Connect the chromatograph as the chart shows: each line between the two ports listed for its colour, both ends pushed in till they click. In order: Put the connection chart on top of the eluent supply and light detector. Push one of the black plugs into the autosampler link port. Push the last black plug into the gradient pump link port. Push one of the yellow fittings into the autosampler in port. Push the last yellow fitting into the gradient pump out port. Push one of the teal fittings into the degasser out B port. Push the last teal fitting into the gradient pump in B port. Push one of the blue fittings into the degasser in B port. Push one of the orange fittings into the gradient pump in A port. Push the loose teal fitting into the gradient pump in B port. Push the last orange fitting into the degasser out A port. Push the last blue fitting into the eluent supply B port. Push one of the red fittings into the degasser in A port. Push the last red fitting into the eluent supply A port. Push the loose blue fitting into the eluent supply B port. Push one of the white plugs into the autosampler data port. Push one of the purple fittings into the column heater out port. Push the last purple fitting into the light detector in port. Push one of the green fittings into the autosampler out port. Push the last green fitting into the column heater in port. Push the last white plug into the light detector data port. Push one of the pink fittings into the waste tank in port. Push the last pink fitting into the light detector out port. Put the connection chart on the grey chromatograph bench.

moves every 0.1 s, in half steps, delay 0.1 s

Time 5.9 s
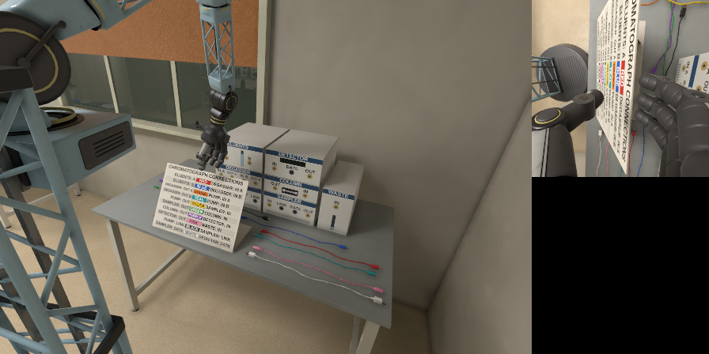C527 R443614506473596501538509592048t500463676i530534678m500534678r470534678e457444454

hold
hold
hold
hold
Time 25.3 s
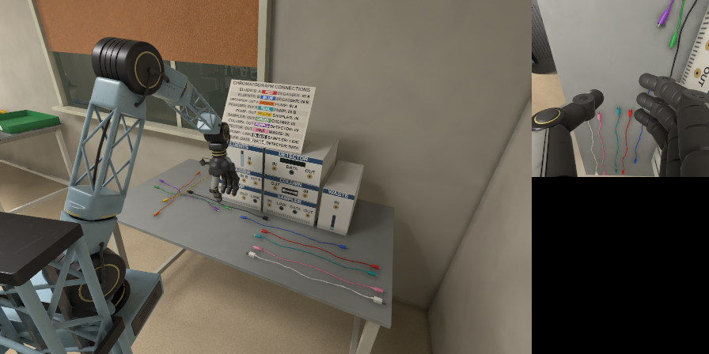C527 R460650502508600497542499591049t500463676i530535678m500535678r470534678e422517413

R500522500e496532495
R500512500e497518497
hold
hold
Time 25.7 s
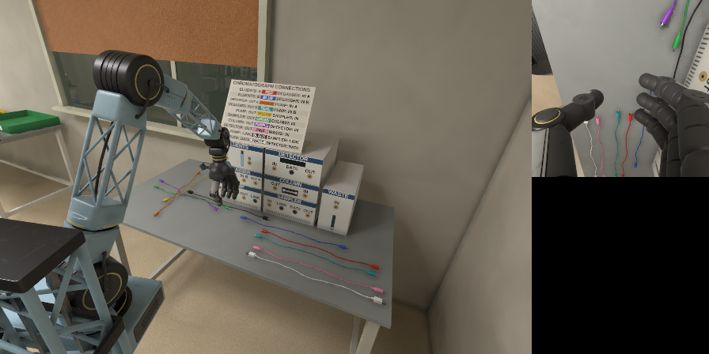C527 R460653502508600497542499591049t500463676i530535678m500535678r470534678e422521413

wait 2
Rt500498501i500504501m500502501r500504501
Rt500486505i500524504m500514504r500524504
Rt500466506i500556498m500534505r500556498
Rt500454501i500571486m500545501r500571486
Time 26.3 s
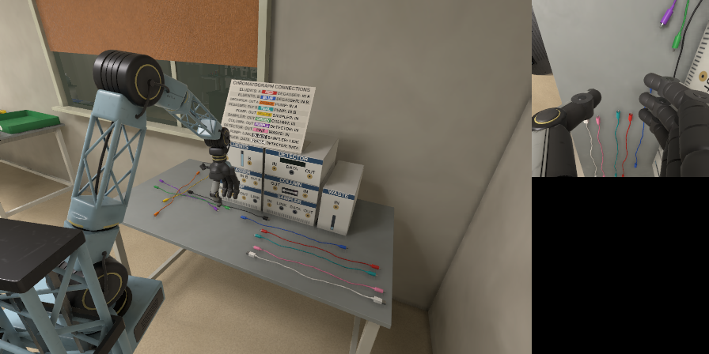C527 R460653502508600497542499591078t500449680i530561682m500550682r470561682e422521413

Rt500460496i500555481m500540496r500555481
Rt500476495i500529485r500529485
Rt500486496i500516489r500516489
Rt500492497i500511492r500510492
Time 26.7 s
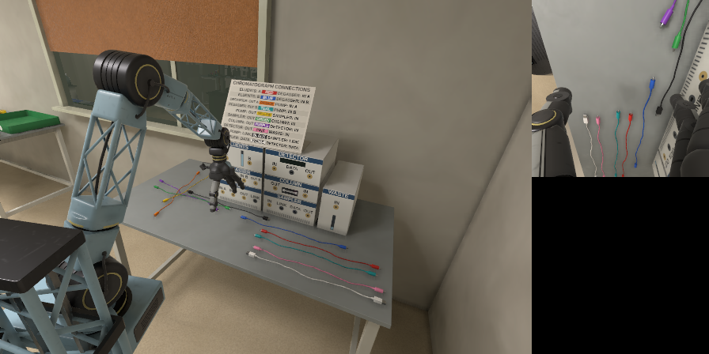C527 R460653502508600497542499591153t500411678i530617663m500589679r470617663e422521413

Rt500496498i500508494r500508494
R500496500500506500500t500502499m500498499
R500488500499518498500t500506500m500494500
R502480499497532497500t500509500m500491500
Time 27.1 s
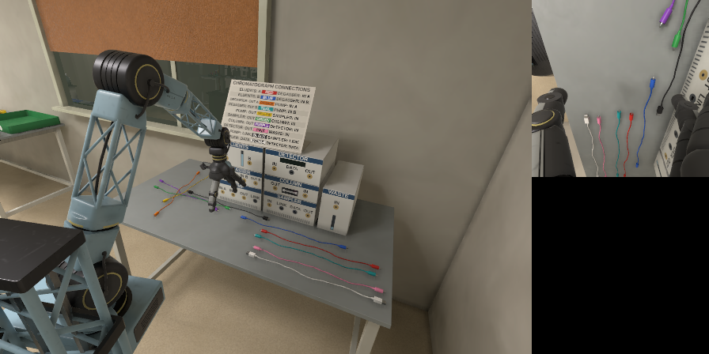C527 R460652502508600496547500588152t500411676i530623658m500587678r470625657e421521413

R505474496499546496500t500510500m500490500
R510476494498558494500t500510499m500490499
R519486491496568495500t500508499m500490499
R523502493496572495500t500507500m500490500
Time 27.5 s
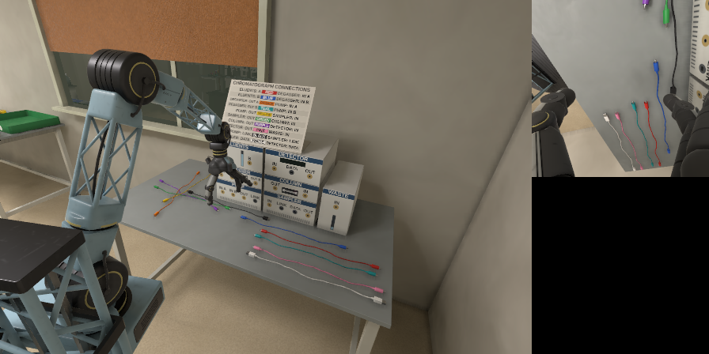C527 R462648500509599491578499562127t500423676i530623659m500573678r470625657e419521414

R523514493495572494500t500506500m500490500
R519518497493572495500t500507500m500489500
R517522498492572497500t500507500m500489500
R516522500495572497500t500508500m500489500
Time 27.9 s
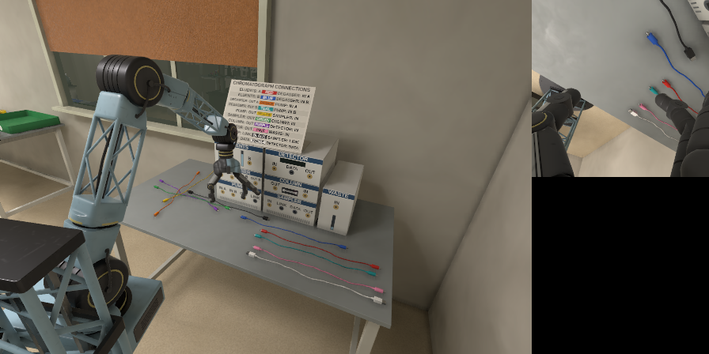C527 R466651499504598483599498513106t500431676i530623659m500560678r470625657e420525421

R513520499495572497500t500508500m500489500
R513520499493572498500t500509499m500489498e518522532
R515522502493572501500t500509500m500489493
R514520501493572501500t500509500m500489488
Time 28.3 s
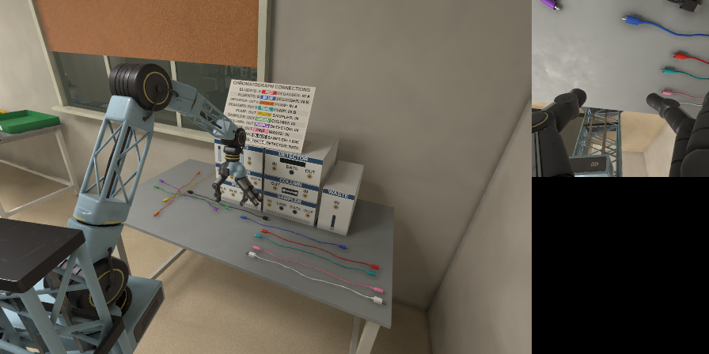C527 R469656499495598479591496460082t500440676i530623659m500545675r470625657e423529428

R511518504493572501500t500509500m500490485
R510520505494572502500t500509500m500490489
R514522504495574504500t500510495m500490494
R513522502495574504500t500511490m500490498
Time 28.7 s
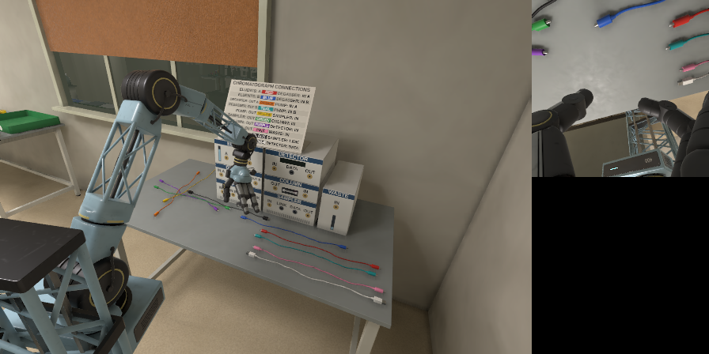C527 R471660500481596481557494418058t500450675i530623659m500532660r470625657e426533434

R511520506497572503500t500511486m500495500
R509520508498572504500t500510486m500495500
R512520508497572505500t500509491m500496500
R512520508498574507500t500508496e517506498
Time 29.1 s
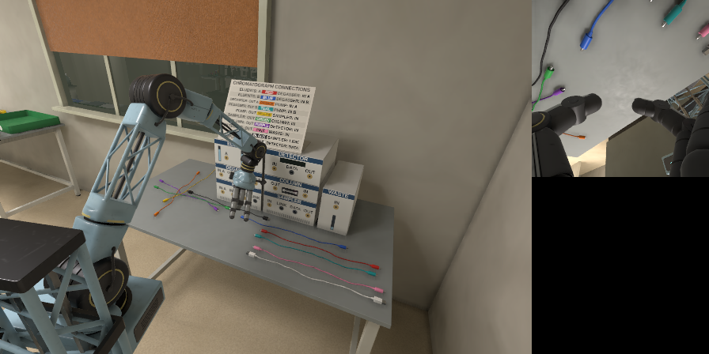C527 R473664502471595491507493400036t500465659i530623659m500524660r470625657e429536436

R512522511500574506500t500507499e514502495
R512522511501572504500t500506500
R513522512501572504500t500506500
R513524515502572506500t500503500i500501499m500497499r500499501
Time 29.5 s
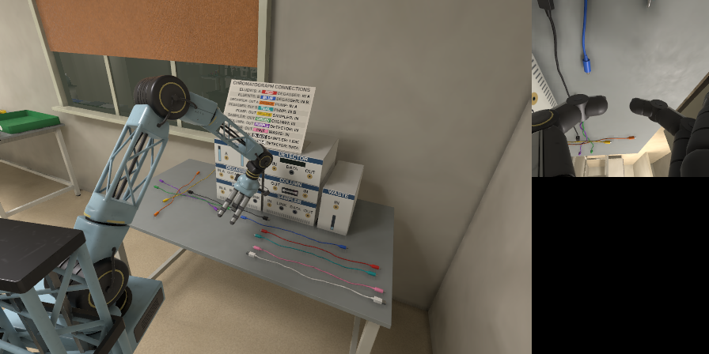C527 R476669505466594508454491411027t500473657i530623659m500523660r470625657e430536436

R516526518504570505500t500500501i500502498m500500501r500500499
R520530525503558503500t500499500m500499500r500500499
R523536536501540502500t500502500i500503497m500501500r500501499
R526538541503522500500t500502500m500501500
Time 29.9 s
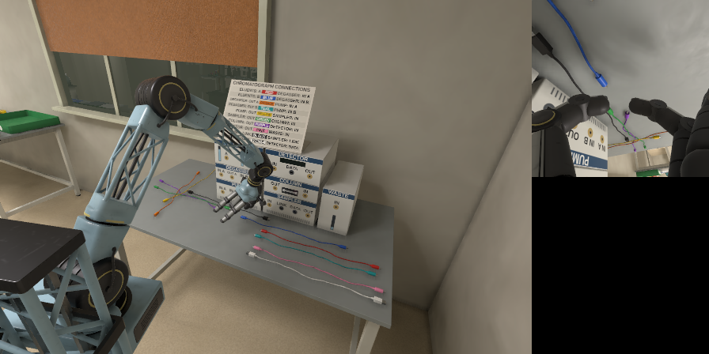C527 R480675511470593523422490438025t500473658i530622659m500522660r470625657e431538438

R520532538
R514520528
R506510513i500504496
hold
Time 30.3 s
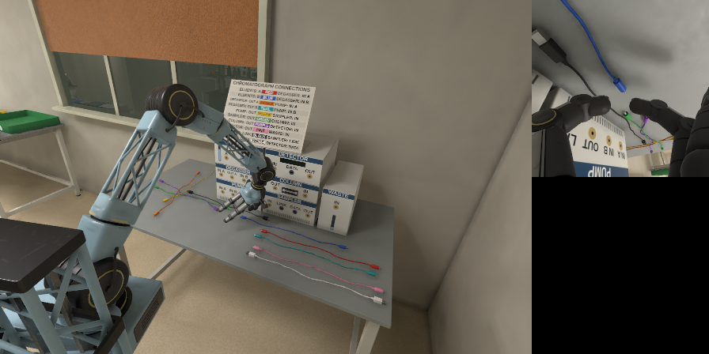C527 R483680517471592525420491441024t500475658i530622659m500522660r470625657e434543443

R499498498500500500500
hold
R500500500
R500508500500498500500
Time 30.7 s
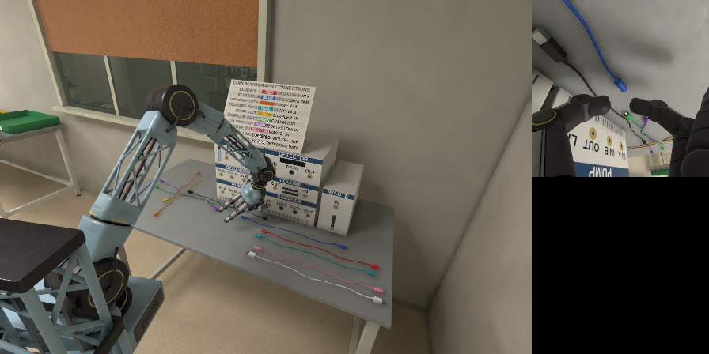C527 R483680517471592525420491441024t500475658i530622659m500522660r470625657e434543443

R501524502502496499500
R501542504502494499500
R500550503500494500500
R498546504500496500500
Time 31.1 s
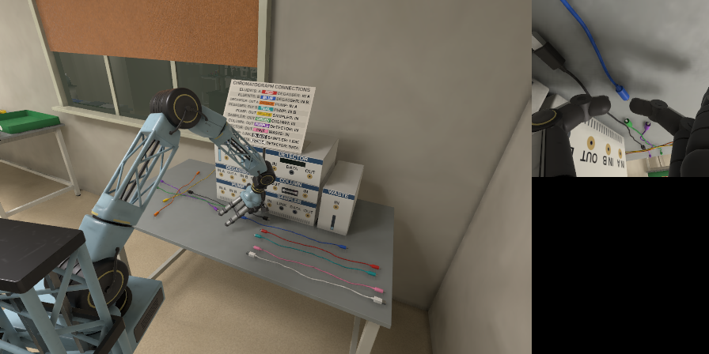C527 R483688517470592524422491438024t500475658i530622659m500522660r470625657e437547446

R498536501
R499522498
R499514496500500500500
hold
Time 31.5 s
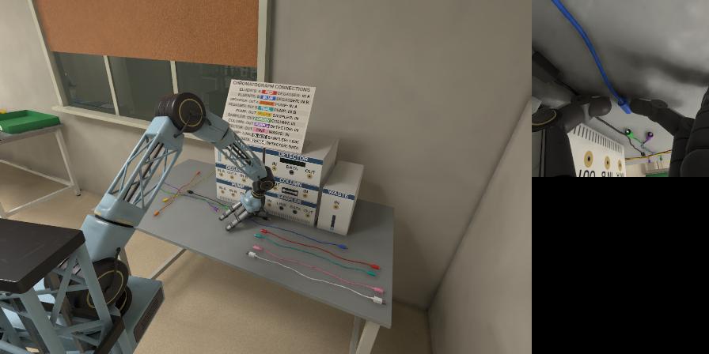C527 R483692518471592525423492437023t500476656i530622659m500522660r470625657e438549448

Rt500499502
hold
R499508496t500498503
R500504494
R500502494t500498504
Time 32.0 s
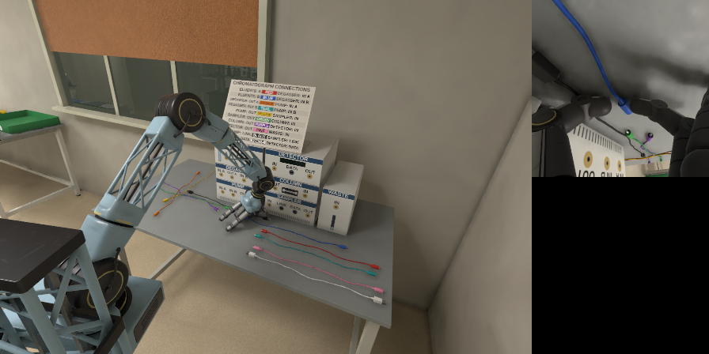C527 R483692518471593525423493437023t500476656i530622659m500522660r470625657e438549447

R503504495
R503508495t500498503
R502512496
R502514496
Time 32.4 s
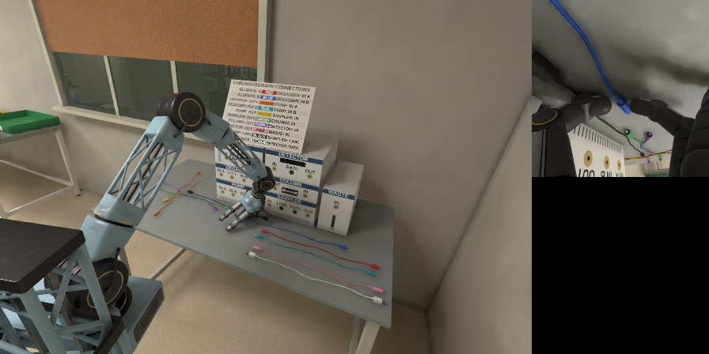C527 R483691517471592525423492437023t500476658i530622659m500522660r470625657e438549447

hold
Rt500497503
hold
Rt500496503
Rt500501501i500503498m500497500
Rt500503501m500495500
Rm500495500
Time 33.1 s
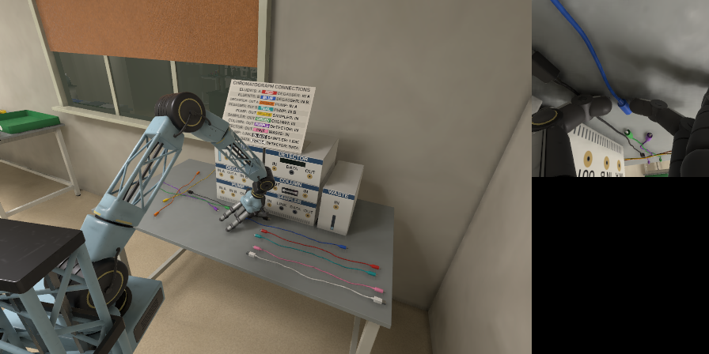C527 R484692517471593525423493437021t500477657i530623658m500521660r470625657e438549447

Rt500503501m500495500
Rm500495500
Rm500495500
R497510497t500502502m500495500
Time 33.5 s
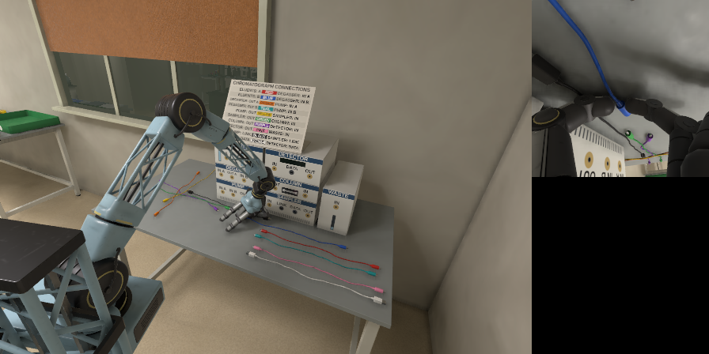C527 R484692517471593525423493437011t500480656i530625657m500515660r470625657e439549447

Rt500502502m500495500
Rt500503502m500495500
Rt500503502m500498500
Rt500504499i500498502m500491495r500497503
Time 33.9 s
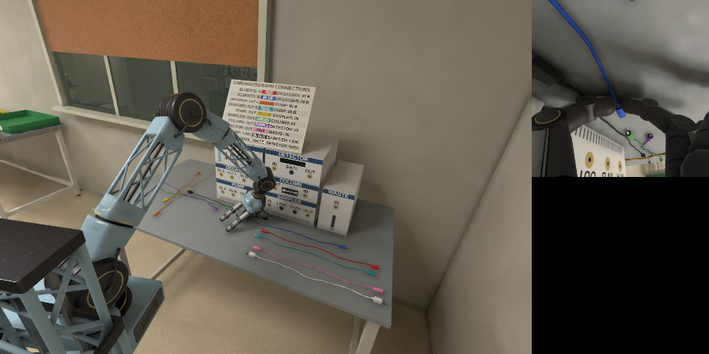C527 R484692517471593525423493437005t500482657i530625657m500510661r470625657e439549447

Rt500509496i500493506m500482489r500493506
Rt500514492i500493506m500475482r500493506
Rt500514493i500492506m500476483r500492506
Ri500492506r500492506
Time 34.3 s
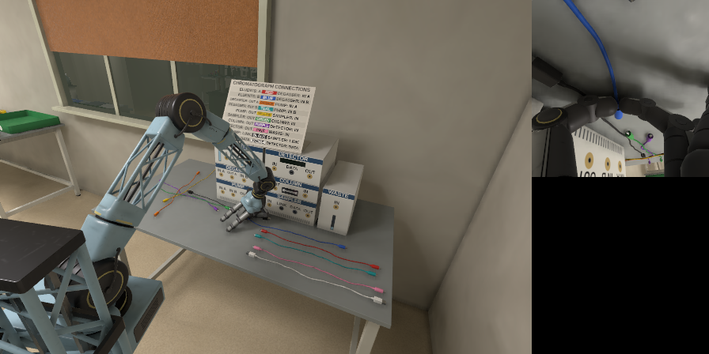C527 R484692517471592524423492437001t500484656i530620661m500508660r470619662e439549447

Rt500515492i500492506m500475482r500492506
R497506500i500492506r500492505
R497500500r500492505
R497492500i500492506r500492505
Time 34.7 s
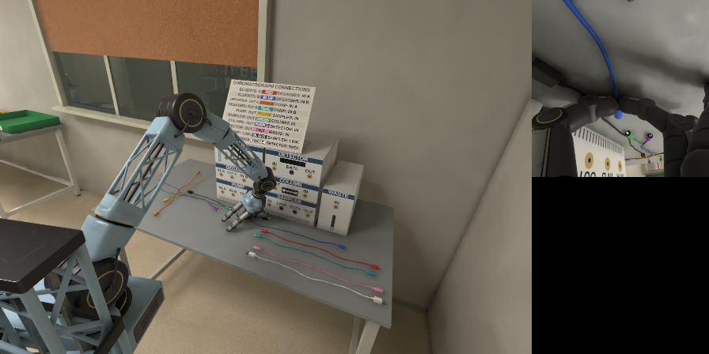C527 R484692517470592524423491437000t500484656i530617663m500508660r470608669e439549448

R499484498t500516491i500492505m500474481r500492505
R500476500t500515492i500492505m500475482r500493504
R500472500t500512494i500492505m500479486
R500468500t500509496i500492505m500484490r500496502
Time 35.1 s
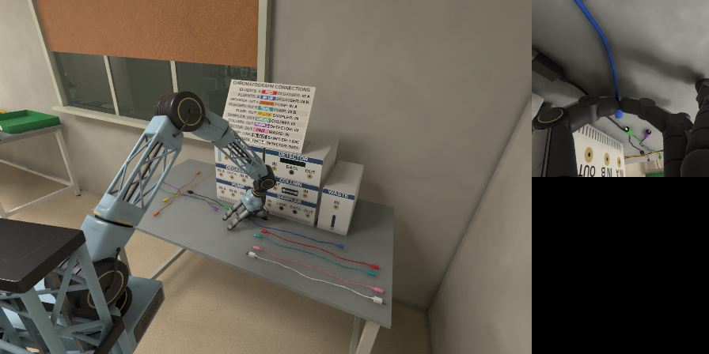C527 R484688517470592524423491437000t500485657i530608669m500508661r470600675e437547446

R500462500t500508496i500492505m500485491
R500466500i500492504
hold
R500496500
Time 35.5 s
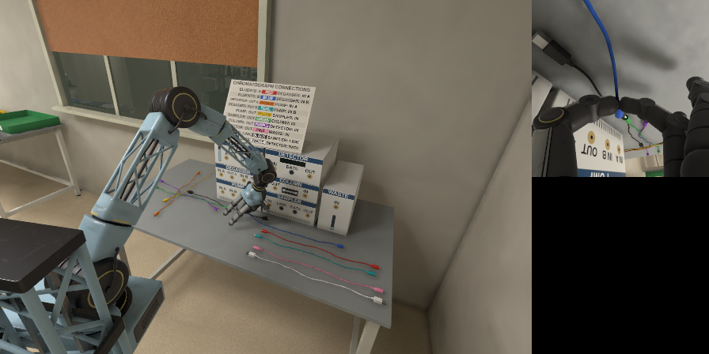C527 R484681517470592524423492437000t500485658i530598675m500508662r470597676e435544443

Ri500497501r500500499
R500500500
R503492497r500499500
R512472492
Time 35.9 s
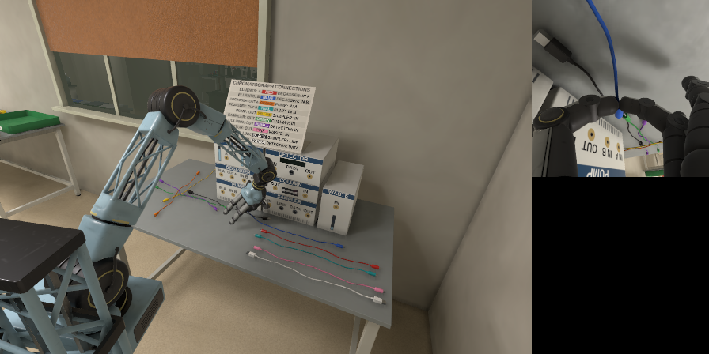C527 R484681517470592524423491437000t500485658i530594676m500508662r470596676e435544443

R522446486500502500500
R531424481500504500500
R535410480500504500500
R537402476498504501500t500509495m500484489r500499500
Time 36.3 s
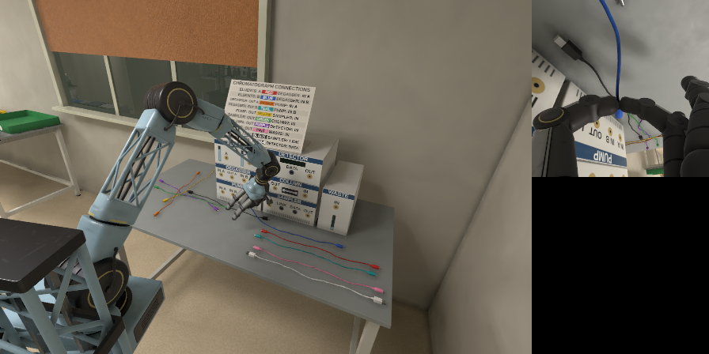C527 R489668514471592525421492439000t500485658i530594676m500508662r470595676e433538437

R539402474497504500500t500511494m500481487
R540400476499504498500t500512493m500479486
R540400476500504500500t500514492m500477483
R540400476498504501500t500515491m500474481
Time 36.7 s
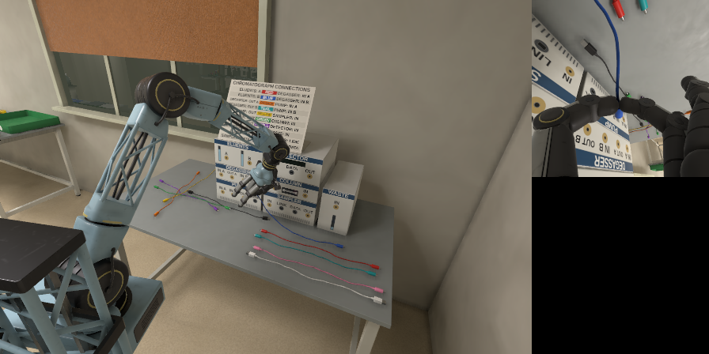C527 R497647508472593525419492441000t500485658i530594676m500508662r470594676e432533429

R541402477498504501500t500517489m500472478
R541402477497504500500
R543402479500504500500e499492487
R545402479500506500500e495500504
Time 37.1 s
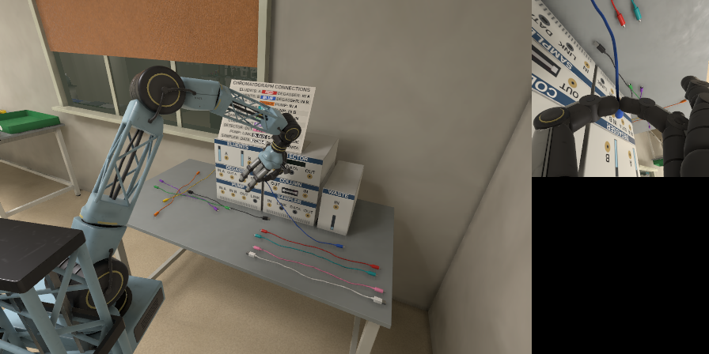C527 R506626503473593525417491444000t500486658i530594676m500508662r470594676e431530425

R545404482500506500500e493508519
R545404485497504500500e498516528
R548402485497504500500e506522534
R549404486500506500500e513530539
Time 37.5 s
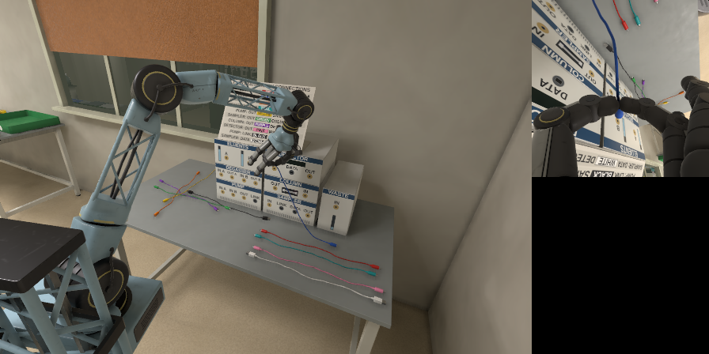C527 R515605499475593525415491448000t500486658i530594676m500508662r470594676e431532429

R549404486500506500500e521536543
R549406483500506500500e531544547
R550412472500506500500e543544540
R550424456500506500500e550534517
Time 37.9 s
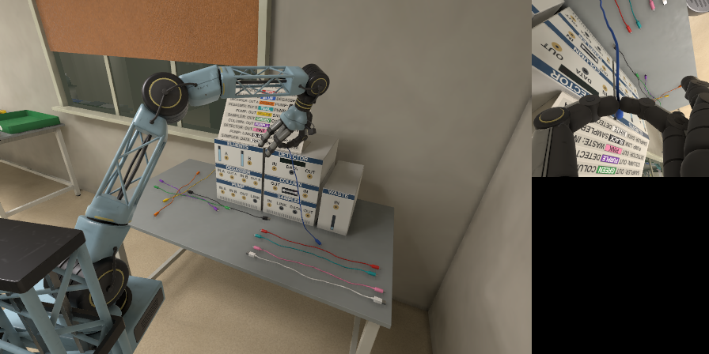C527 R526584495477594526413492452000t500486658i530594676m500508662r470594676e437540438

R548440434501506502500e549518495
R544462414501506502500
R541482401501506502500
R535492397500506500500t500516490m500473480
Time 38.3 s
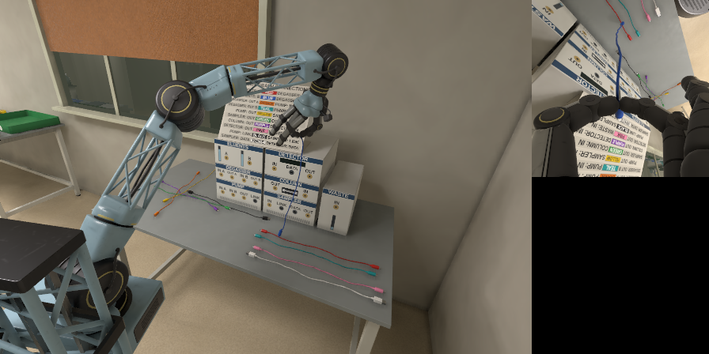C527 R536573480478594527411491456000t500486658i530594676m500508662r470594676e444541434

R532500394t500513492i500498501m500478484r500497501
R530506394498502501500t500512493m500479486r500498501e514492474
R516520400498498501500t500513492i500499500m500477484r500499501
R497548415497490500500t500515491i500501500m500474481r500501500
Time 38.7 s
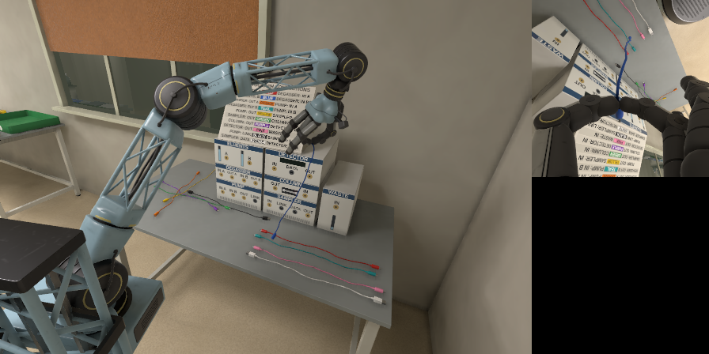C527 R542573457478593528410491458000t500486658i530593677m500508662r470593677e446538428

R473570439499480498500t500516490m500472479
R454586466499474498500t500517489m500471478
R443590486497472500500
R436590500497472500500i500500499m500471477e447488515
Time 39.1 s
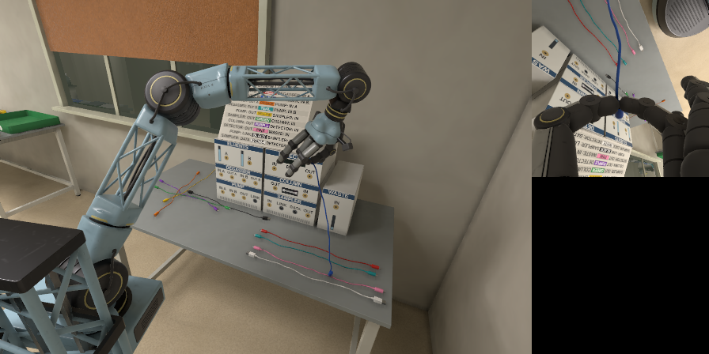C527 R536589446474593525417492445000t500486658i530594677m500508663r470593677e437533427

R432588507498474501500
R430586511498478501500
R427580514498480501500
R425576518500482500500
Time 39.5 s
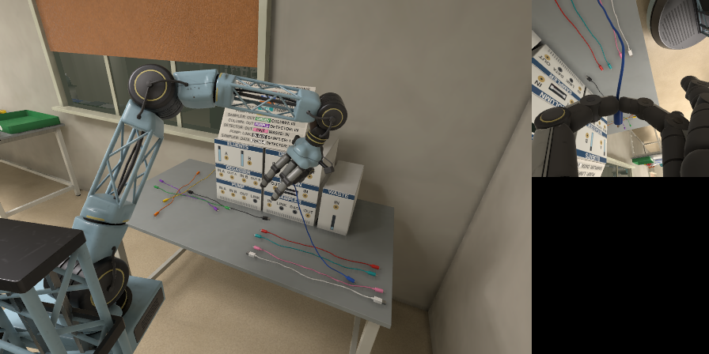C527 R522608447470593520428491432000t500486658i530594676m500506662r470593677e427531428

R423576522500484500500
R424574519498484501500
R424574519498484501500e457494506
R425576521500484500500e460496509
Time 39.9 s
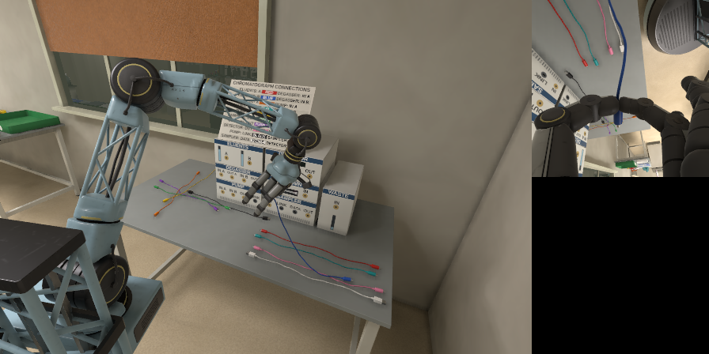C527 R505624451467593517437491423000t500486658i530594676m500506662r470593677e417528428

R425576521500484500500
R425576521501484502500
R428578521501486502500
R431580521500486500500
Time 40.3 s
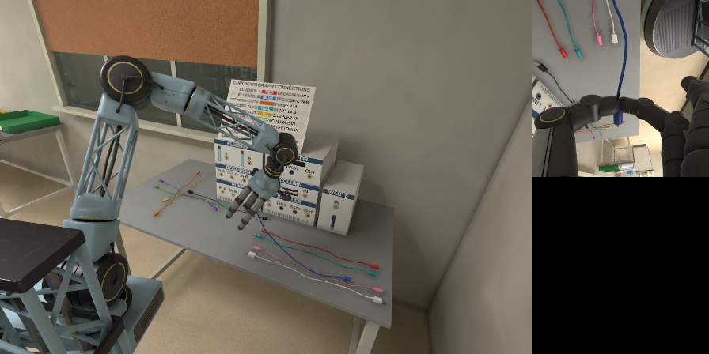C527 R490641455464592514446492416000t500486658i530594676m500506662r470593677e410528430

R432582520498488501500
R435584520500488500500
R438586520500490500500
R439588519500490500500
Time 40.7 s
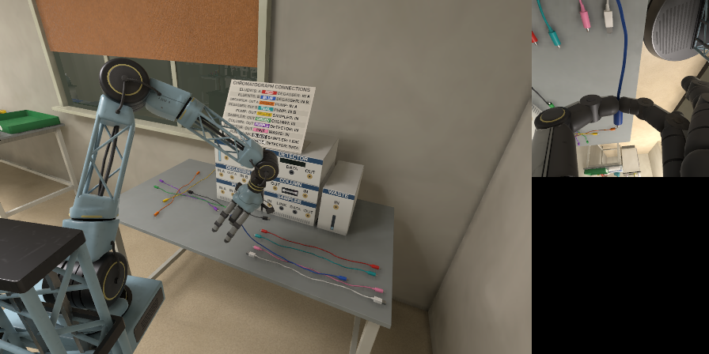C527 R475659460463592510455491411000t500486658i530594676m500506662r470593677e407531436

R441590520500490500500
R442588519499492498500e486532544
R449582518499494498500e489532545
R462574512502496499500e497532540
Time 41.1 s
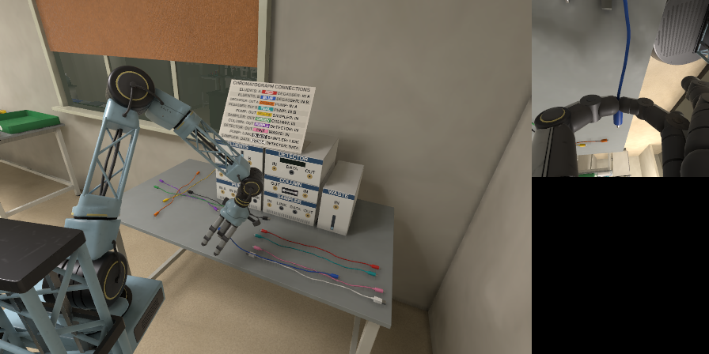C527 R463678464462592507461490409000t500486658i530594676m500506662r470593677e405537445

R478562508502496499500
R487546503
R494528502
R500512500i500500501m500474481
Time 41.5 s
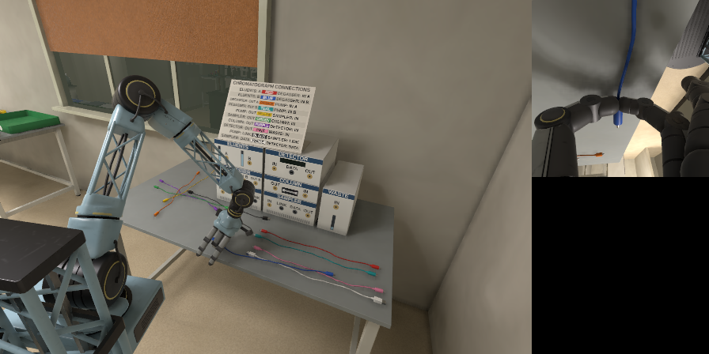C527 R458690466462592506463491408000t500486658i530594676m500506661r470593677e406542451

Rt500513492i500498501m500479485r500498501
Rt500510494i500495502m500484489r500496501
Rt500509495i500497501m500485491r500498501
Ri500501500r500501500
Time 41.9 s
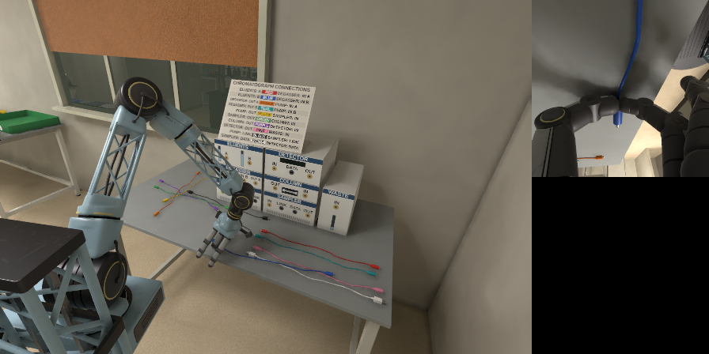C527 R458691466462592506463491408000t500486659i530591677m500506662r470591678e406543451

Rr500503499
Rt500505496i500509496m500492493r500509496
Rt500496499i500517491m500505496r500519490
Rt500490499i500523486m500515498r500522487
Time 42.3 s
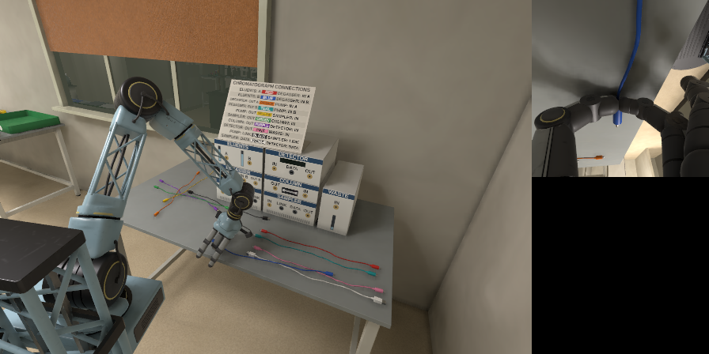C527 R458691466462592506463491408000t500486659i530597675m500506661r470597675e406543451

Rt500489500i500520486m500517500r500523484
Ri500515489
Rt500496500m500505501r500509493
Ri500505496m500501500
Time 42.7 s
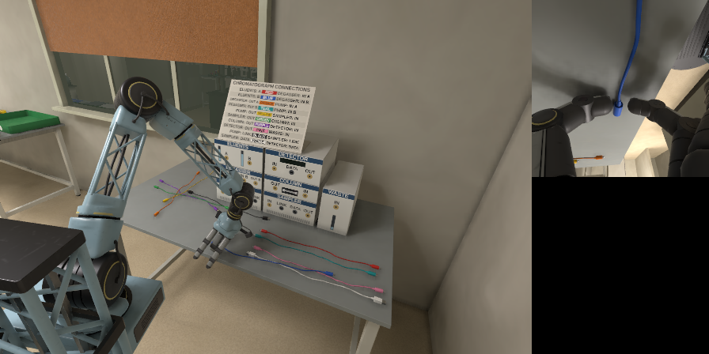C527 R458691466462592506463491408024t500476658i530621659m500522660r470623659e406543451

hold
hold
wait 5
R500492500
R500482500
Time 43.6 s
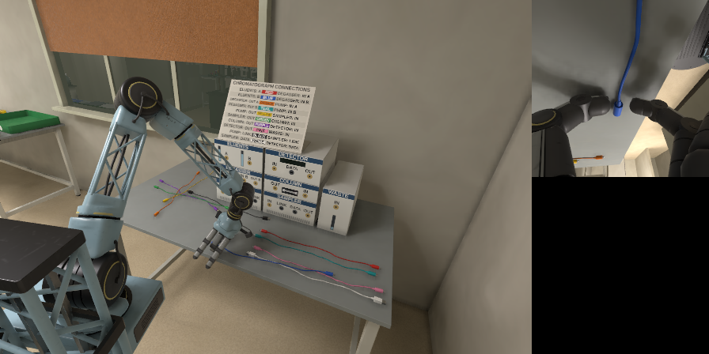C527 R458690466462592506463491408025t500475658i530624657m500523660r470625657e406542451

R500470500
R498462501
R494454508500486500500
R488452516500468500500
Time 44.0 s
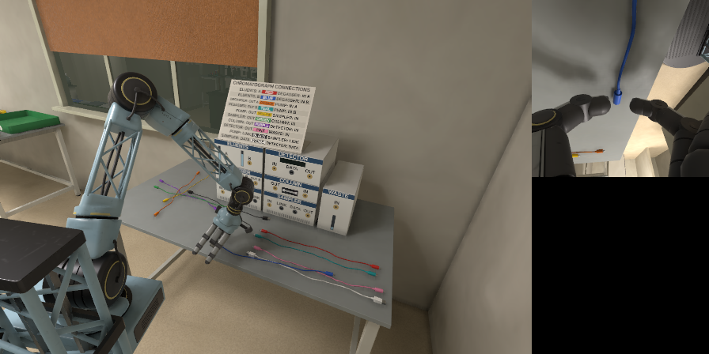C527 R458683466462593505466492406025t500475658i530624657m500523660r470625657e403538446

R477456531498450501500
R469464543500440503500
R463472551501432502500
R463476551500430500500
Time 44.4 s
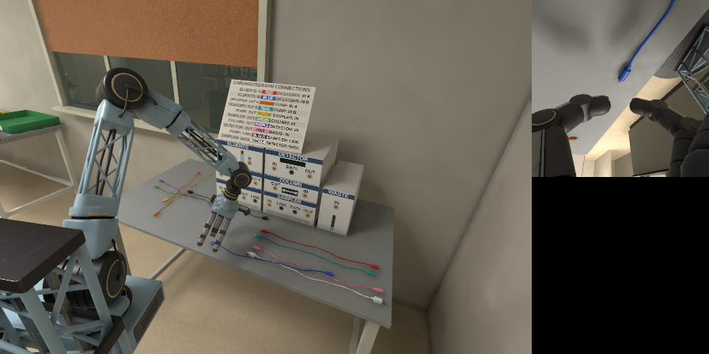C527 R452675474463592490507492401025t500475658i530624657m500523660r470625657e398536443

R464482550500428500500e465510515
R467486550498428501500
R468490549498428501500
R469492546500428500500
